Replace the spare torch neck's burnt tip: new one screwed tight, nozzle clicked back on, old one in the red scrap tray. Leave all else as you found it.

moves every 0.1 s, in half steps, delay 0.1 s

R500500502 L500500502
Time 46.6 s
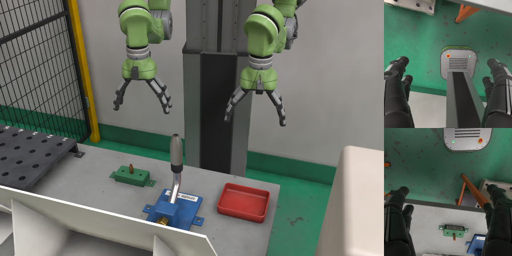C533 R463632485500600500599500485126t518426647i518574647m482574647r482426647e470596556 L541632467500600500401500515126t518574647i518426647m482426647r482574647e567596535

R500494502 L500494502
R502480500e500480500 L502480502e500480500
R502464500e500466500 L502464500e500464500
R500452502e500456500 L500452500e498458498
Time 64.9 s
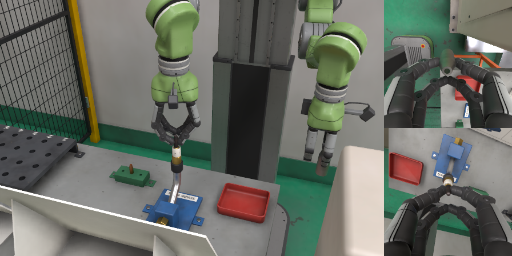C533 R490612415500600500400500498003t519492646i518511645m482505645r482495645e491564491 L568627416500600500468500405019t518516645i518481645m482496645r482505645e582587489

R502498502500526502500t500499500i500501500m500501500r500499500
R506500501498550500500t500499499i500502499m500501499r500499499
R511500498498578500500t500499499i500502499m500501499r500499499
R513500497500600500500t500497499i500505500m500506500r500494500
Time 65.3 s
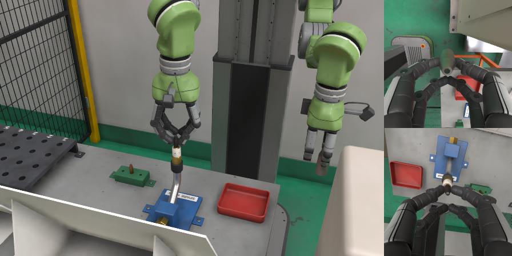C533 R491612415499600500402499517008t519488647i518512646m482507646r482493646e491565491 L568627416500600500468500405019t518516645i518481645m482496645r482505645e582587489

R514498493500610500500t500496500m500507501r500493501
R512498490498614500500t500496500i500503501m500507501r500493501
R509498488498614500500t500498501i500500501r500495501
R505500487500614500500
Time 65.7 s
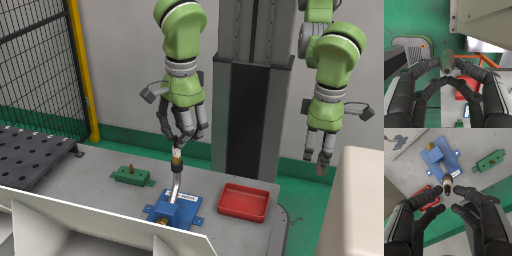C533 R494612413499600500445500583017t519484646i518517646m482513646r482487646e493569487 L568627416500600500468500405019t518516645i518481645m482496645r482505645e582587489

R501498486500612500500m500502500e501506478
R499498485498612500500e499498484
R495498487498614500500e497498485
R490498488498614500500e496502483 Le498498498
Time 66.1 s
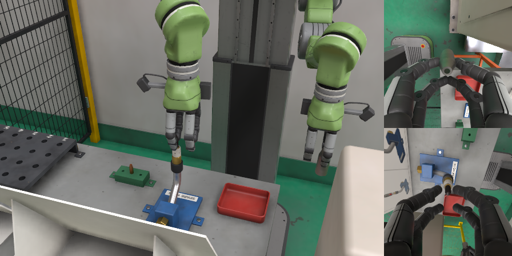C533 R495612409500600500528500596017t519483647i518516646m482516646r482484647e493571483 L568627416500600500468500405019t518516645i518481645m482496645r482505645e582587489

R486498491500612500500e495502485
R483498492500612500500 L500496502
R484498497498612500500e493500494
R484498501498612502500i500501500e494494501
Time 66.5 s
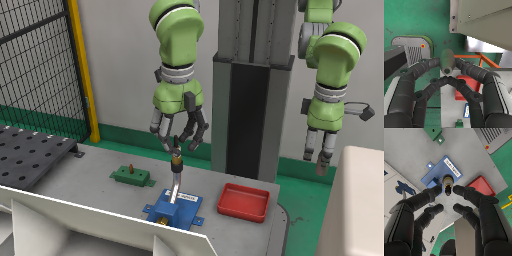C533 R492612406500600500591500541017t519483647i518516646m482517646r482484647e492572480 L568627416500600500468500405019t518516645i518481645m482496645r482505645e582587489

R482500506500614500500e492500500
R482500508500614500500e492504500
R483498511498612500500e493502505
R487498514498612500500e494502507
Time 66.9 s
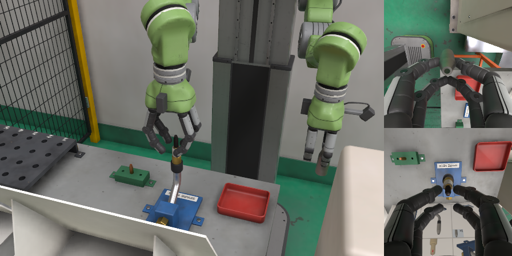C533 R488612406499600500590501457018t519483647i518517647m482517646r482484647e490571480 L568627416500600500468500405019t518516645i518481645m482496645r482505645e582587489

R490498516500612500500e496500507
R492498519500614500500t500504500i500497500m500498500r500503500e497498512 Le498500498
R496498520498614500500t500506500i500495500m500496500r500505500
R500500520500610500500t500506500m500496500r500505500
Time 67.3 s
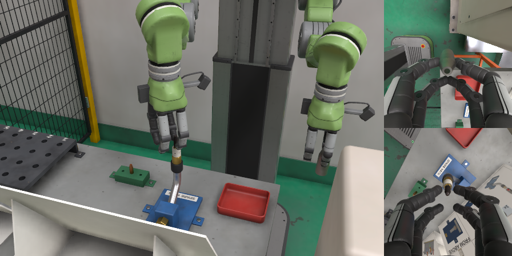C533 R486611409499600500526500404017t519484647i518516647m482516646r482484647e489572483 L568627416500600500468500405019t518516645i518481645m482496645r482505645e582586489

R501500516500588500500t500506500i500495500m500496500r500505500
R502498511500562500500t500501500i500495500m500496500r500505500
R501498506500534500500i500499500m500496500r500505500
Rm500495500r500505500
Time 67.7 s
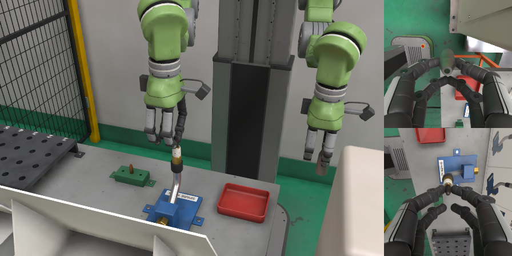C533 R486612412500600500460500408007t519489648i518512647m482512646r482490647e489576485 L568627416500600500468500405019t518516645i518481645m482496645r482505645e582586489

Ri500500499m500495500r500504500
R500500502500494500500m500495500
R498500500500474500500t500507497i500492497m500494497r500507496
R499498496500452500500t500516493i500480491m500482490r500519489
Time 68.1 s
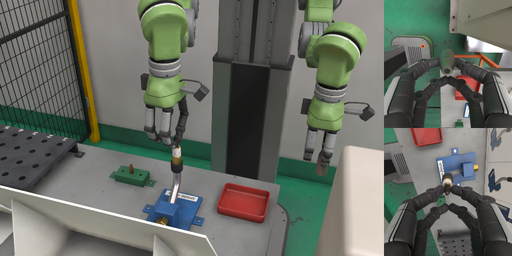C533 R486612412499600500457500410008t519488648i518512647m482508647r482494647e489576485 L568627416500600500468500405019t518516645i518481645m482496645r482505645e582586489

R498498489500424500500t500522488i500470483m500473482r500529481
R499498485500398500500t500523487i500468481m500471481r500530480
R503496486500388500500i500469482
R507496487500388500500m500472482 Lt500467480i499548465
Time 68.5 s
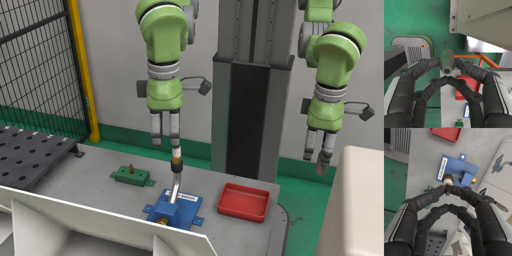C533 R485612410500600500512500401004t519491646i518510646m482506645r482496646e489573483 L568627416500600500468500405019t518516645i518481645m482496645r482505645e582586489

R511496488500388500500
R512496490500388500500
R515496495500386500500
R517496498500386500500
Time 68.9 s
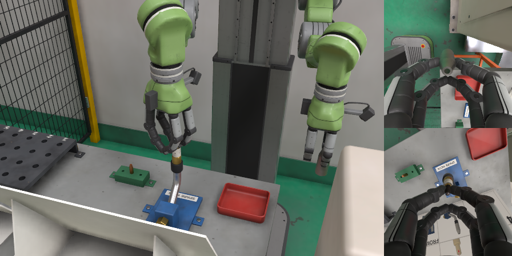C533 R487612406499600500583501444004t519491646i518510646m482506645r482496646e490568481 L568627416500600500468500405019t518516645i518481645m482496645r482505645e582586489

R518498502500388500500
R517496506500388500500
R516496510502388500500
R515496514502386500500
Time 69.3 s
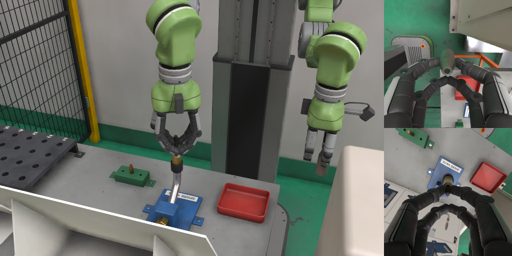C533 R491612406499600500596501527004t519491646i518510646m482506645r482496646e492564482 L568627416500600500468500405019t518516645i518481645m482496645r482505645e582586489

R513496517500386500500
R508496518500388498500
R504496519502388500500e502498511
R502496521500386500500e501506513
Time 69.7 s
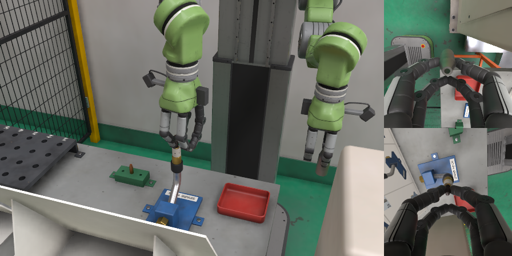C533 R494612408500600500542500591004t519491646i518510646m482506645r482496646e493561485 L568627416500600500468500405019t518516645i518481645m482496645r482505645e582586489

R497496522500386500500e499506514
R493496521502388500500e497506512
R490496518502388500500e496504509
R486496515500386500500e496504509
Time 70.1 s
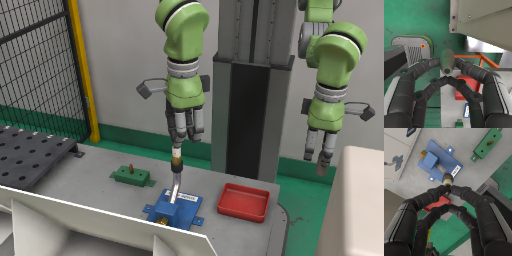C533 R494612412500600500458500591004t519491646i518510646m482506645r482496646e493563489 L568627416500600500468500405019t518516645i518481645m482496645r482505645e582587489

R485496513500386500500e494502507
R483496511500390502500e495502503
R484498507500412500500e496500501
R489498504500436500500e496498499
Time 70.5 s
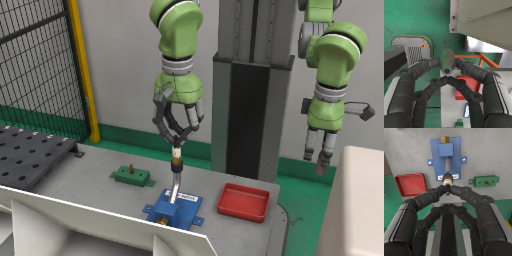C533 R492612415500600500404500528004t519491646i518510646m482506645r482496646e492563491 L568627416500600500468500405019t518516645i518481645m482496645r482505645e582587489

R493496503500466500500e498498498
hold
hold
Rt499517492i500475487m500478488r500523487
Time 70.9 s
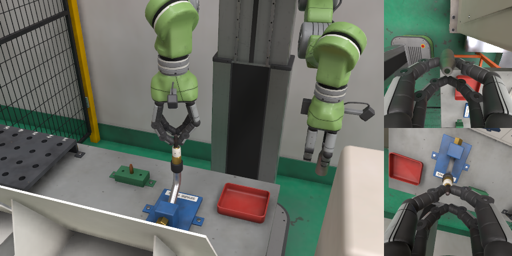C533 R490612415500600500400500498004t519491646i518510646m482506645r482496646e491563491 L568627416500600500468500405019t518516645i518481645m482496645r482505645e582587489

R500498502500506502500t500506498i500491497m500492497r500508497
R502498502500524502500t500499500i500501500m500501500r500499500
R506498501498548500500i500501500
R511498498498578500500t500499499i500502499m500501499r500499499
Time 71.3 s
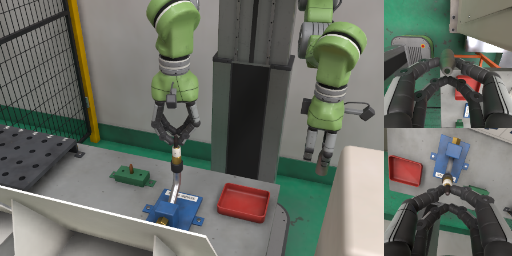C533 R490611415499600500400499506006t519489647i518511647m482507646r482495646e491564491 L568627416500600500468500405019t518516645i518481645m482496645r482505645e582587489

R515500497500602500500t500499499i500502499m500502499r500498499
R514500493500612500500t500495499i500505500m500506500r500493500
R512498490498612500500t500495500m500507501r500491501
R509498488498612500500t500497500i500503501m500506501
